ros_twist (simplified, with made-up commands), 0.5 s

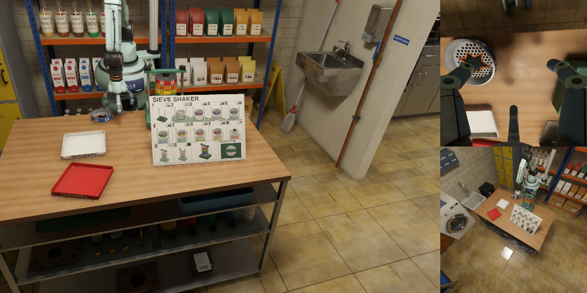R 329 -160 76, -1 1 -100, 75 66 0, 124, tips 0 -70 147, 61 35 147, -60 35 147. Base. Camera 1790 -581 879, -66 49 -57, 55 83 8

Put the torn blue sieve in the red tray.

twist: {linear: {x: -0.043, y: -0.073, z: 0.000}, angular: {x: 0.00, y: 0.00, z: 0.00}}
gripper: {position: 0.124}
thumb: {thumb_x: 0.000, thumb_y: 0.000, thumb_z: 0.000}
index: {index_x: 0.000, index_y: 0.000, index_z: 0.000}
middle: {middle_x: 0.000, middle_y: 0.000, middle_z: 0.000}
cmd_vel: {linear: {x: 0.000, y: 0.000}, angular: {z: 0.000}}
